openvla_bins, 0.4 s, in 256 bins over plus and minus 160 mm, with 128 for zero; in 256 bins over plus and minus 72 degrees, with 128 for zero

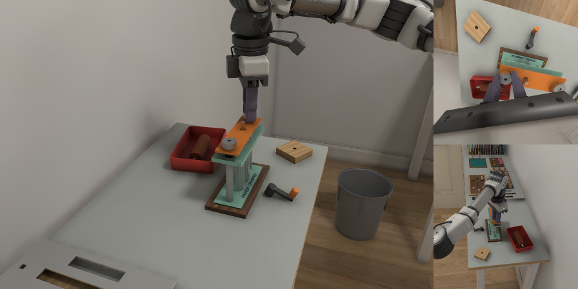R 66 -65 733, 3 87 49, 8 49 -87, 24. Base. Camera 451, -2 -87 -49

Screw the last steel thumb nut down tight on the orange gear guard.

128 128 128 128 146 138 0 128 128 128
